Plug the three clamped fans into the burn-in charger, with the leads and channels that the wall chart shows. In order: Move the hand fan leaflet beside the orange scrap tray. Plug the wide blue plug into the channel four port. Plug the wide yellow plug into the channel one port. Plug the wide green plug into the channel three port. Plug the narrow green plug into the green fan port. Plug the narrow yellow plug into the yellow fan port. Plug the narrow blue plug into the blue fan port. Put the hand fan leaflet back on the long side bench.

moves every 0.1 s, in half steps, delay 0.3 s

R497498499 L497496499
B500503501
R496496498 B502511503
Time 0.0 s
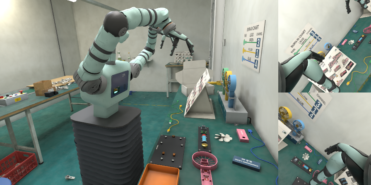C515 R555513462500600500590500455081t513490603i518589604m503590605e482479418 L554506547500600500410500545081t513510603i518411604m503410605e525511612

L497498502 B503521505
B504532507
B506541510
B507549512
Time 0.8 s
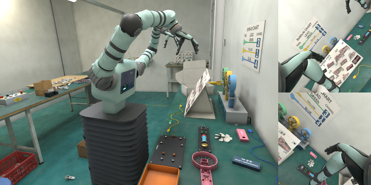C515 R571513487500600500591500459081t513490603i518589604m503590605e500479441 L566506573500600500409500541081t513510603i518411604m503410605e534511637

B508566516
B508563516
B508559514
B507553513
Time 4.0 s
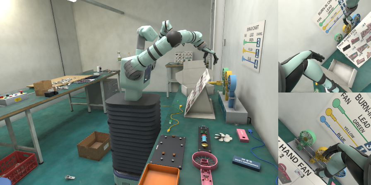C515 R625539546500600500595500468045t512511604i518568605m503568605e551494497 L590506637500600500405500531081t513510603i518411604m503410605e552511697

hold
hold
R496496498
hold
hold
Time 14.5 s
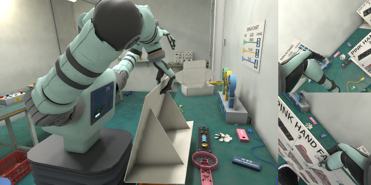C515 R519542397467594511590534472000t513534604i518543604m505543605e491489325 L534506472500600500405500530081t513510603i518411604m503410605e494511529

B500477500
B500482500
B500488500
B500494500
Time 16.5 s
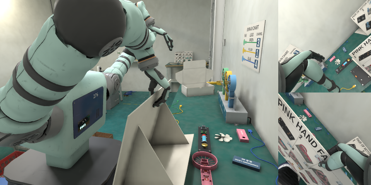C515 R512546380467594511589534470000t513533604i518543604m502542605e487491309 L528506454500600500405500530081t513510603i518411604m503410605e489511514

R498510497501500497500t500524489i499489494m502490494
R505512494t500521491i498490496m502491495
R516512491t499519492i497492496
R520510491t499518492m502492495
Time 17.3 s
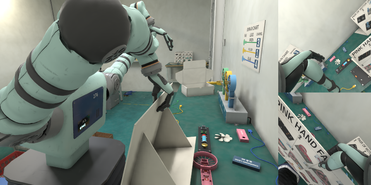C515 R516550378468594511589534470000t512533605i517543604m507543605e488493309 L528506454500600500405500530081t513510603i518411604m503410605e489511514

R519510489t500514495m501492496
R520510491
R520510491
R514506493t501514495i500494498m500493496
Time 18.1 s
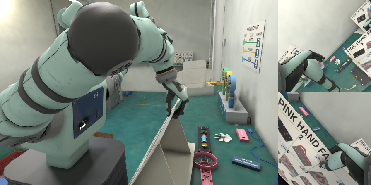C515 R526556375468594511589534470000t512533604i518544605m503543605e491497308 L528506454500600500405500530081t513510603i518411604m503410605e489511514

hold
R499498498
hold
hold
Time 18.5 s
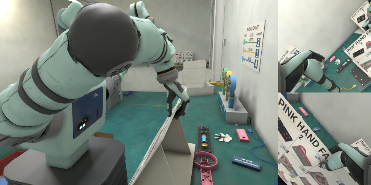C515 R526556375468594511589534470000t512533605i518544605m503543605e491498308 L528506454500600500405500530081t513510603i518411604m503410605e489511514

hold
Rt501512496i499495498m501494497
Rt500505498i500498499m500497498
Rt500499500i500501500m500501500
Rt500499500
Rt500499500i500502500m500502500
Rt500499500i500503500m500503500
Rt500496500i500505500m500505500
Rt501490499i500511500m500511500
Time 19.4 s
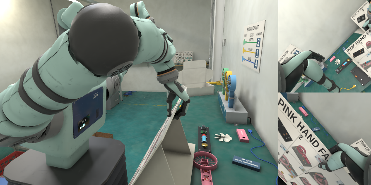C515 R526556375468594511589534470002t511530605i518545605m503544605e491498308 L528506454500600500405500530081t513510603i518411604m503410605e489511514

Rt501484499i500515501m500513500
Rt501488499i500513501m500514500
hold
Rt500498500m501505500
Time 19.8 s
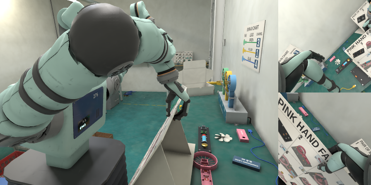C515 R526556375468594511589534470015t512525605i518552605m503551605e491498308 L528506454500600500405500530081t513510603i518411604m503410605e489511514

hold
hold
hold
hold
hold
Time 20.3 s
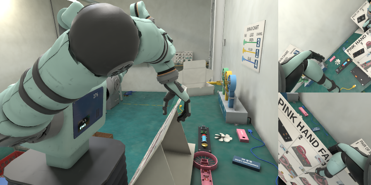C515 R526556375468594511589534470035t512515604i518563606m504563605e491498308 L528506454500600500405500530081t513510603i518411604m503410605e489511514

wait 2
R502488496
R508476494
R513462494
R516454491
R519450489
R520450491
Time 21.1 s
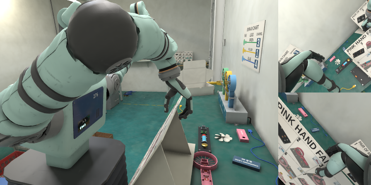C515 R528551374468594511589534470035t512515604i518563606m504563605e490496308 L528506454500600500405500530081t513510603i518411604m503410605e489511514

R515458494
R511470495500498500500
R504482495
R498492497500500500500
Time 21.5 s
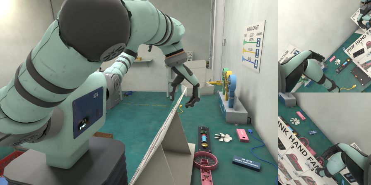C515 R533541373468594511589534470035t512515604i518563606m504563605e488492310 L528506454500600500405500530081t513510603i518411604m503410605e489511514

R496496498
hold
hold
hold
hold
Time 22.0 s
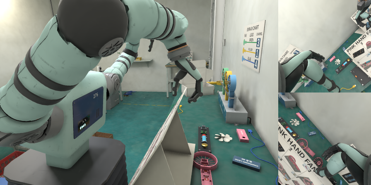C515 R534539372468594511589534471035t512515604i518563606m504563605e487491310 L528506454500600500405500530081t513510603i518411604m503410605e489511514

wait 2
R495494496494500480500
R494488492487502463500
R487474477485504457500
R480460460487508460500
R474440438491512477500
R471426423495514493500
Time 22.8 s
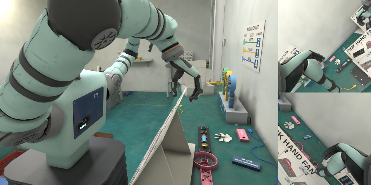C515 R534538371485599505593516468035t512515604i518563606m504563605e485488309 L528506454500600500405500530081t513510603i518411604m503410605e489511514

R475436432500512500500
R482456452501510502500
R489476476
R495490493
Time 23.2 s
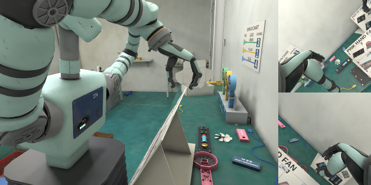C515 R530525357501600500592500460035t512515604i518563606m504563605e472481302 L528506454500600500405500530081t513510603i518411604m503410605e489511514

hold
hold
hold
Li499500500m500506500
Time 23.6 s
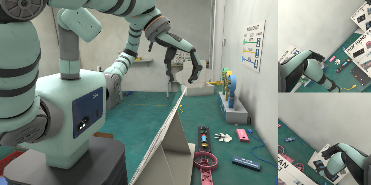C515 R528521353500600501590501457035t512515604i518563606m504563605e467480298 L528506454500600500405500530081t513510603i518411604m503410605e489511514

Li498500500m500528495
Li496500500m501547477
Li496500500m501545463
Lm503526466
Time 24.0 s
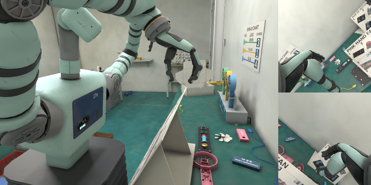C515 R528521353500600501590501457035t512515604i518563606m504563605e467480298 L528506454500600500405500530081t513510603i517411604m503414605e489511514

hold
Lm500502492
Lm500501495
B500500499
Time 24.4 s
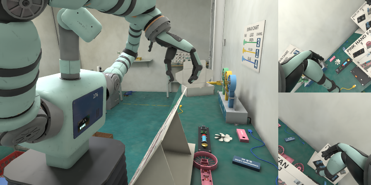C515 R528521353500600501590501457035t512515604i518563606m504563605e467480298 L528506454500600500405500530061t513510603i513412604m505462570e489511514

B498504493
Lm500500499 B495511480
B492519466
B489526454
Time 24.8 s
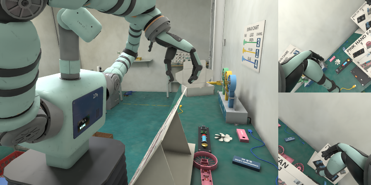C515 R528521352500600501590501456035t512515604i518563606m504563605e467480298 L528506454500600500405500530060t513511603i513412604m505464563e489511514

R497496509497500499500 B487531443
B486536435
B485539430
R502498499 B484540428
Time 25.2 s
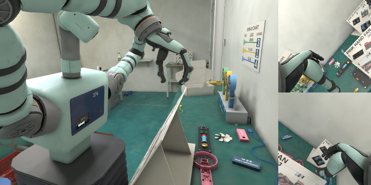C515 R519521351500600500583500444035t512515604i518563606m504563605e452480306 L534506451500600500410500543060t513511603i513412604m505464563e504511516

B485540428
B486538432
B487534439
B488528449
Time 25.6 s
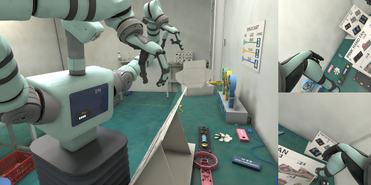C515 R509521351500600500571500430035t512515604i518563606m504563605e436480318 L542506447500600500419500559060t513511603i513412604m505464563e522511516

B491521460
B494514473
B497507488
hold
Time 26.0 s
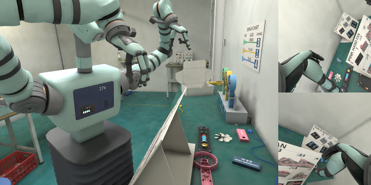C515 R499521353500600500558500418035t512515604i518563606m504563605e421480333 L549506442499600500431500572060t513511603i513412604m505464563e542511513

hold
hold
hold
L520520508500498500500t500499501i500502501
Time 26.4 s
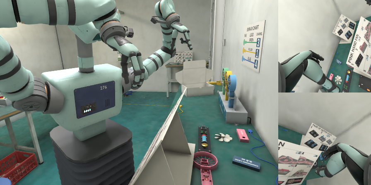C515 R497521353500600500555500416035t512515604i518563606m504563605e417480338 L549506440500600500434500575060t513511603i513412604m505464563e547511511

L544546508501496497500t500493501i500507500
L566566511502494496500t500490499i499512494
L578580512503492498500t500488494i500513490
L582586514503492498500i500511487
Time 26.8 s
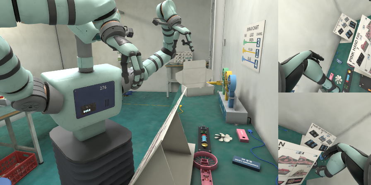C515 R497521353500600500555500416035t512515604i518563606m504563605e417480338 L553510441500600500433500574059t513510603i513413605m505464563e547513512

L583586515502492496500i501510491
L583586515502492496500t497500492i501510495
L583588515504492495500i501509499
L584588513504492495500t499500488i500505500e505584494
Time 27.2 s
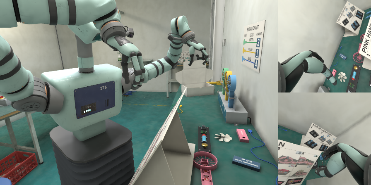C515 R497521353500600500555500416035t512515604i518563606m504563605e417480338 L573530444501600502428499570032t514492605i513432593m505464563e550533516

L586586512504492495500t500494492i500503500e508584480
L587586513504492495500t501490495
L585586514501492494500t501490497
L583588515501492494500t500497499i501503499
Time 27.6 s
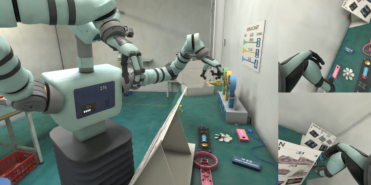C515 R497521353500600500555500416035t512515604i518563606m504563605e417480338 L590548447503600505425499566029t513493595i514440592m505464563e551545516

L585586514504492495500t500496498i502509497m500500498e502574457
L587586513504492495500t500499499i500500501m500500499e503566452
L586588512504492495500t500497500i499498501e502556450
L585586514504490495500m500500501
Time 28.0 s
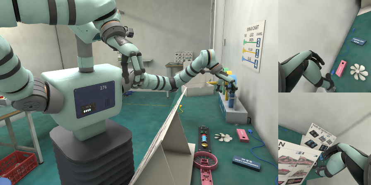C515 R497521353500600500555500416035t512515604i518563606m504563605e417480338 L609568450504600506421499562018t514484591i514442591m505464563e552563510

L583586515504490495500
L581590515504492495500i500499500
L574590512503492493500
L546576507
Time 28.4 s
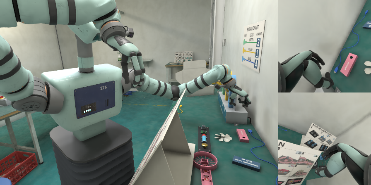C515 R497521353500600500555500416035t512515604i518563606m504563605e417480338 L629587453505599509418499557016t514481591i514441592m505464562e553574500

L518556505502498496500
L502526503
L498504501
hold
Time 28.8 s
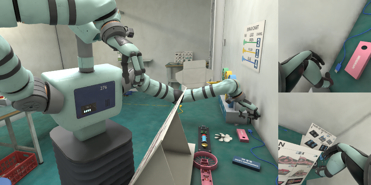C515 R497521353500600500555500416035t512515604i518563606m504563605e417480338 L642608455506599512415499553015t514480591i514441592m505464562e554578491

hold
hold
hold
hold
hold
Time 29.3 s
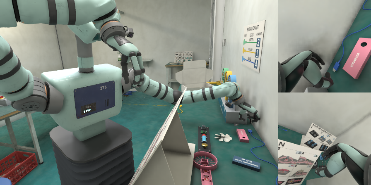C515 R497521353500600500555500416035t512515604i518563606m504563605e417480338 L642609455507599512415500553016t514480591i514441592m505464562e554579491

hold
Li499499500
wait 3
Li499498500
hold
hold
L499504496
L500514490
L503524483500500500500
L505530482
L505536482i499496500
L507538485
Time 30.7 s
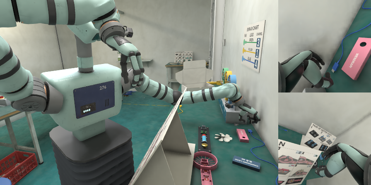C515 R496521354500600500555500416035t512515604i518563606m504563605e417480338 L642611454508599511415501553015t514480591i514443591m505464562e553580489

L508534490i499494500
L508526494i499492500
L509518496503500505500
Li498490501
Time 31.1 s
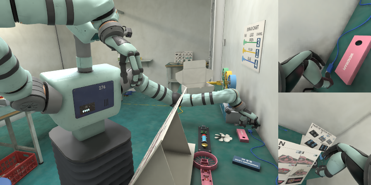C515 R496521354500600500555500416035t512515604i518563606m504563605e417480338 L642618451510599510416503554014t514480591i515445591m505464562e552582488

hold
Li498490501
Li498490500
L510510493i498489500
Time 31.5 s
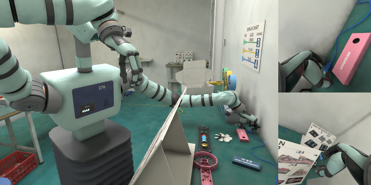C515 R496521354500600500555500416035t512515604i518563606m504563605e417480338 L642619452511599510416504554014t514480591i514443592m505464562e552583488

L510512493
L510514493
Li498489499
L512516492i499490499
L512516492
L506504498501500502500
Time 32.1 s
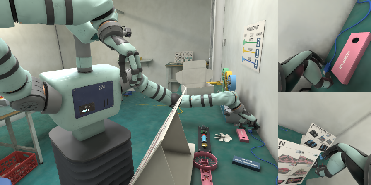C515 R496521354500600500555500416035t512515604i518563606m504563605e417480338 L641619452512599510416505554015t514480591i514441592m505464562e552583488

hold
Li499493500
hold
hold
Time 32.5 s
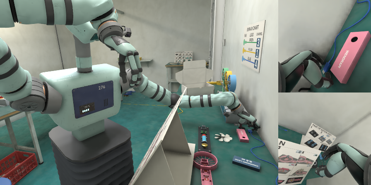C515 R496521354500600500555500416035t512515604i518563606m504563605e417480338 L641620452514599509416507555017t514480591i514439591m505464562e550584489

Li499494500
hold
L507498495
L507496495i499495501
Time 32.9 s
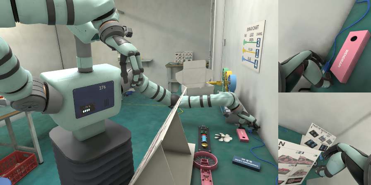C515 R496521353500600500555500416035t512515604i518563606m504563605e417480338 L641620452514599509417507555017t514481591i514439591m505464562e550584490

hold
L507498495
Li499495500
hold
Lt501496500i501504500
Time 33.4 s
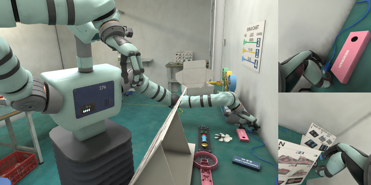C515 R496521353500600500555500416035t512515604i518563606m504563605e417480338 L642620452514599509417506555016t514481591i514440592m505464562e551584489

Li501505500
Lt501496500i501506500
Li500506500
Lt500498500i500505500
Lt500498500i500505500
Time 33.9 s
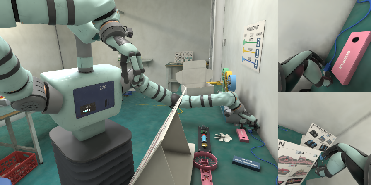C515 R497521353500600500555500416035t512515604i518563606m504563605e417480338 L642620451513599510416506555010t514477591i515446592m505464562e551584489

Lt500497500i501505500
Lt500497500i501505500
Lt500496500i501505500
Lt500496500i500504500
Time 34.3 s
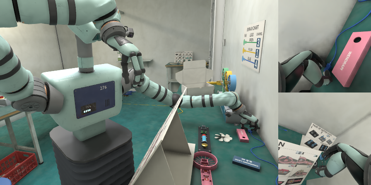C515 R497521353500600500555500416035t512515604i518563606m504563605e417480338 L643620451512599510416505554005t515475591i515451592m505464562e551583488

Lt500496500
Lt500496499
Lt500495499
Lt500495500
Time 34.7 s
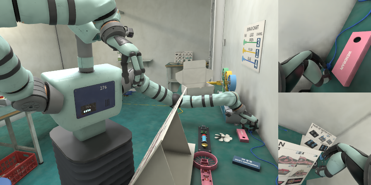C515 R497521353500600500555500416035t512515604i518563606m504563605e417480338 L643620451511599510416504554000t515471591i516457591m505464562e552583488

hold
Lt500498500
Lt501498499i501503499m500500499
L498498504504500499500t501496497i501505497m500500497
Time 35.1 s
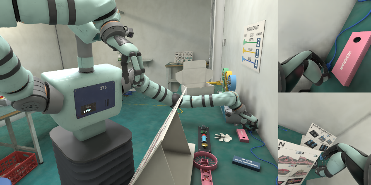C515 R497521353500600500555500416035t512515604i518563606m504563605e417480338 L642620451511599510416504554000t514467591i516457591m505464562e551583488

L500498510512500499500
L501496516519500496500t500497498i500504498m500500497
L502496520530498487500m500500497
L502496520534498479500t500498499i500503499
L497498514535500476500m500500497
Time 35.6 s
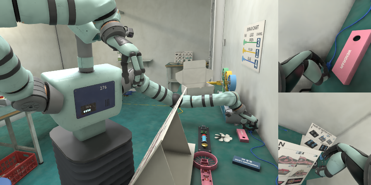C515 R497521353500600500555500416035t512515604i518563606m504563605e417480338 L643620452512598514416502554000t515466590i516458591m505464560e552583488

L497498507535500476500
L498496504537500477500
L497496502534500479500
L496496501523500484500i501502499m500500501
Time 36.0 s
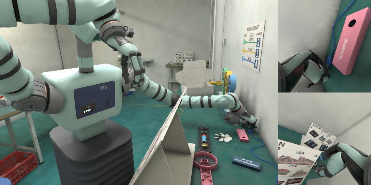C515 R497521353500600500555500416035t512515604i518563606m504563605e417480338 L644620457526588540416500554000t514467590i516458591m505463557e550585490

L497496499515500490500
hold
Li500502499
hold
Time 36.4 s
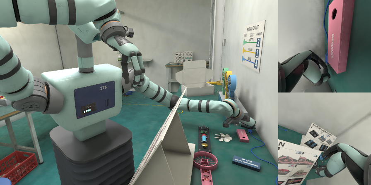C515 R497521353500600500555500416035t512515604i518563606m504563605e417480338 L644619458536575556416500554000t514467590i516458591m505463556e549586489

hold
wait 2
L494492502t500498499
Li500501499
hold
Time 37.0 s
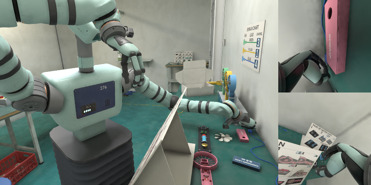C515 R497521353500600500555500416035t512515604i518563606m504563605e417480338 L644619458537572558416500554000t514467590i516458591m505463557e549586489

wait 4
L497492499
L497482499
L498468501
L498454501t501499499
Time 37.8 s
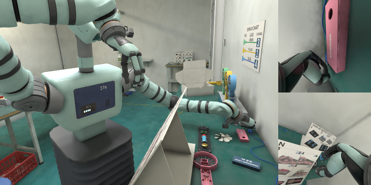C515 R497521353500600500555500416035t512515604i518563606m504563605e417480338 L644619458537572558416500554000t514467590i516458591m505463557e549586489

L497448499
L497456499
L500466500
L498482501t500498499
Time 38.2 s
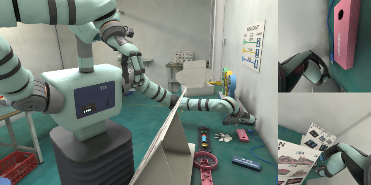C515 R497521353500600500555500416035t512515604i518563606m504563605e417480338 L644612458537572558416500554000t514467590i516458591m505463557e550585490

L498492501502500499500
hold
hold
L494496499498498501500
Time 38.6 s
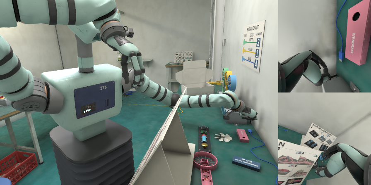C515 R497521353500600500555500416035t512515604i518563606m504563605e417480338 L644606458537572558416500554000t515467590i516458591m505463557e551583490

L492498498t500504502i500495501m500500502
L492498498497498499500t499514502i498483502m500501503
L492498498496496501500t498519501i497476500m500501503
L492500498497496502500t498518499i497480499m500500504
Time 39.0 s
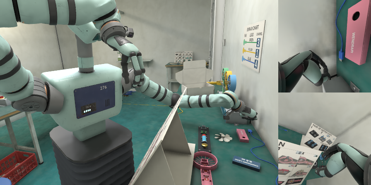C515 R497521353500600500555500416035t512515604i518563606m504563605e417480338 L644606458537572559415500553000t514467590i516458591m505463557e551584490

L490500500497496502500
L489498498497496502500t500505499
L491500497497496502500
L492500498498496501500
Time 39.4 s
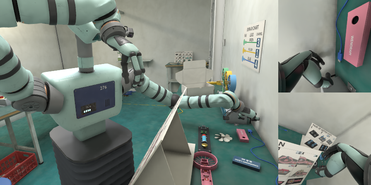C515 R497521353500600500555500416035t512515604i518563606m504563605e417480338 L642607458535574558414500551023t513486591i513435592m505464561e550585489

L492498498498496501500
L492498498
L493498500498498501500
hold
